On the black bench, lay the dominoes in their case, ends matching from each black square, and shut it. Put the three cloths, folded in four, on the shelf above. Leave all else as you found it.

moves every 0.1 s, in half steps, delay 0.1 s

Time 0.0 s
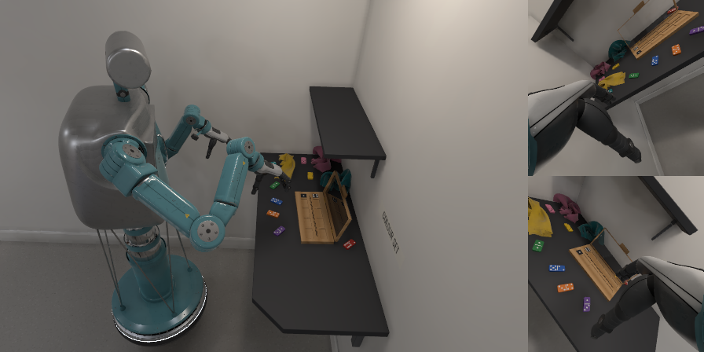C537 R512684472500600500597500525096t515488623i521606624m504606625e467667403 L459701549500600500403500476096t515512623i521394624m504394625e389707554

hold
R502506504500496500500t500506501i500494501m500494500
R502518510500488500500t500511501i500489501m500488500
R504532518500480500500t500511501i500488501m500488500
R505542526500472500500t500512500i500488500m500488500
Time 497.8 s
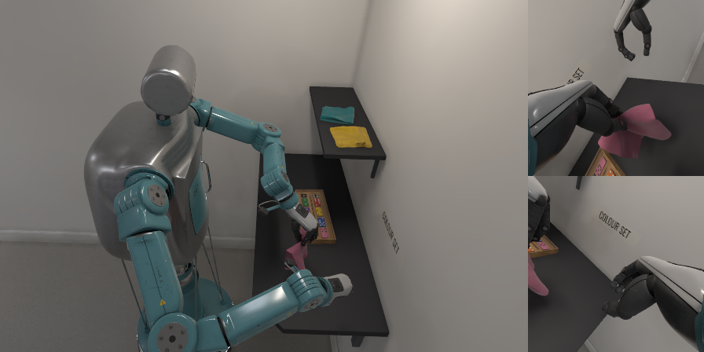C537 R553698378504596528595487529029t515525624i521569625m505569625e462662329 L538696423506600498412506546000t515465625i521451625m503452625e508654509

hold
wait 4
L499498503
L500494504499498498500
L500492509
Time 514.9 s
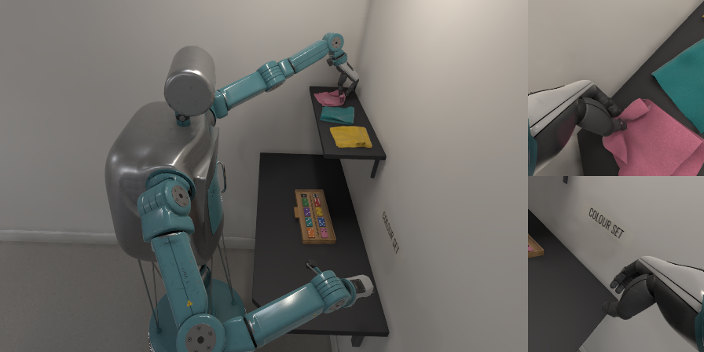C537 R566698377504596528595487529029t515525624i521569625m505569625e475662329 L589638573487599501401487511000t514464625i521451625m505450625e511613553

L499498503499500494500t501506500i500486500m499486500
L500496500499500494500t501509500i500486500m499488500
L500496500499500492500i500493500m500496500
L500496500500500489500t500502500i500499500
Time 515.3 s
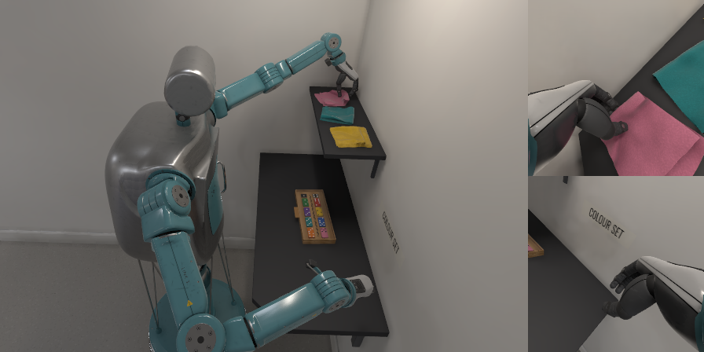C537 R566698377504596528595487529029t515525624i521569625m505569625e475662329 L589638573491600501401491511019t515469624i521436625m504435625e509616556

L501496502499500487500m500502500
L501496502497500488500
L503498503499500487500
L508498503499500487500
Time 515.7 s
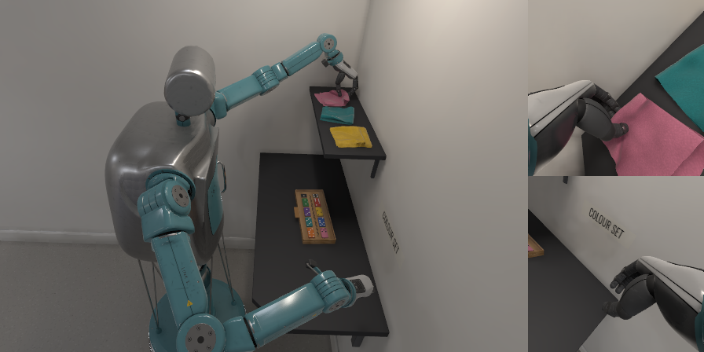C537 R566698377504596528595487529029t515525624i521569625m505569625e475662329 L590637573500600500401500511019t515470624i521436625m504437625e505620562

L509498505498500486500
L510500502498502486500
L511500504498500486500
L512498503498500486500
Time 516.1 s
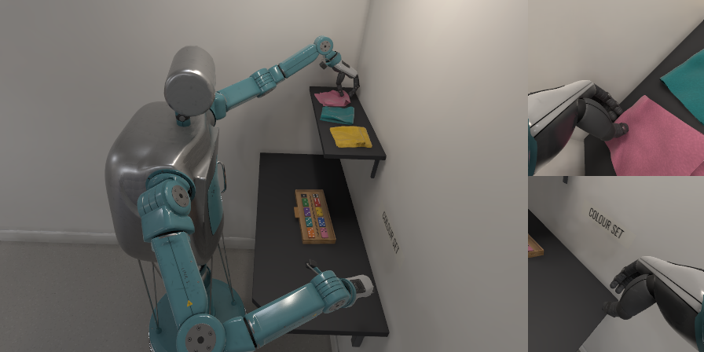C537 R566698377504596528595487529029t515525624i521569625m505569625e475662329 L592637574510599499401511511019t515470624i521436625m504437625e503624565

L511498504499500487500
L508496503499500487500
L508496503499500487500
L507492501500500489500
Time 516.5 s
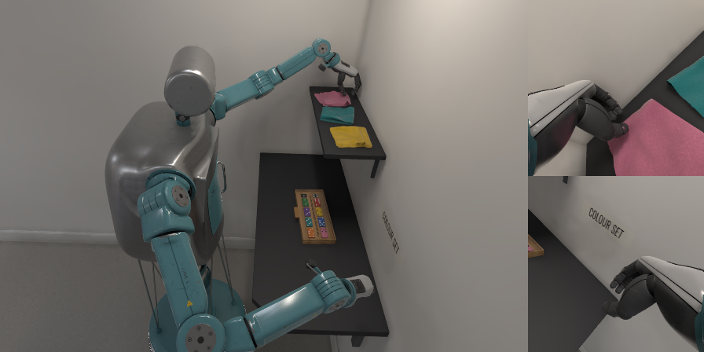C537 R566698377504596528595487529029t515525624i521569625m505569625e475662329 L595636575520598498403520511019t515470624i521436625m504437625e501627567

L503488501498500490500
L498486501498500490500e489498514
L496484502499500494500
L496480500500500496500
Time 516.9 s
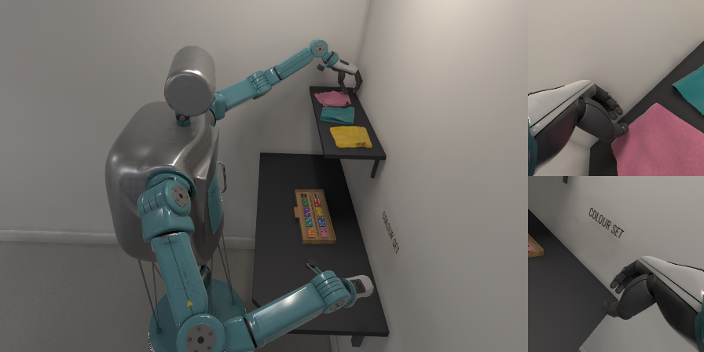C537 R566698377504596528595487529029t515525624i521569625m505569625e475662329 L595633575527596497404527510019t515470624i521436625m504437625e499628569

L493478499
L492480501
hold
hold
